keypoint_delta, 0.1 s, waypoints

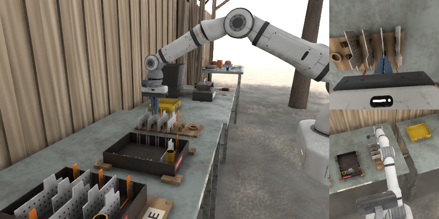R -44 297 988, 0 100 0, -94 0 33, 2. Base. Camera 372, 0 28 96, 100 0 0

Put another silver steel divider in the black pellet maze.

R500470499496500500505500497
